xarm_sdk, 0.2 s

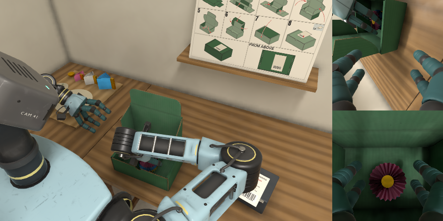R 392 -6 818, 51 5 -86, 11 -99 0, 79, tips 18 -48 131, 19 48 131, -19 48 131, -19 -47 132. L 387 205 892, 21 -76 -62, -17 59 -79, 80, tips 19 48 131, 19 -48 131, -19 -48 132, -19 48 131. Base. Camera -40 -358 1509, 64 40 -66, 51 -86 -3
right.set_servo_cartesian([392.4, -6.3, 818.1, 179.9, -31.0, 6.2])
right.set_gripper_position(604)
right.move_thumb(18.4, -47.7, 131.3)
right.move_index(18.6, 47.9, 131.1)
right.move_middle(-18.6, 47.9, 131.4)
right.move_ring(-18.6, -47.3, 131.5)
left.set_servo_cartesian([386.9, 204.9, 892.3, -128.0, -0.3, -164.0])
left.set_gripper_position(606)
left.move_thumb(18.6, 48.1, 131.3)
left.move_index(18.6, -47.8, 131.1)
left.move_middle(-18.6, -48.3, 131.6)
left.move_ring(-18.6, 48.5, 131.3)
base.move(0.0, 0.0, 0.0)

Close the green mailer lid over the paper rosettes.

right.set_servo_cartesian([389.2, -8.0, 845.4, 179.8, -27.3, 6.2])
right.set_gripper_position(603)
right.move_thumb(18.4, -47.9, 131.3)
right.move_index(18.6, 47.7, 131.9)
right.move_middle(-18.6, 48.1, 131.3)
right.move_ring(-18.6, -47.7, 131.5)
left.set_servo_cartesian([386.8, 205.0, 892.2, -128.0, -0.3, -164.0])
left.move_thumb(18.6, 48.3, 131.2)
left.move_index(18.6, -47.7, 131.0)
left.move_middle(-18.6, -48.4, 131.5)
left.move_ring(-18.6, 48.6, 131.3)
base.move(-0.1, 0.0, 0.0)
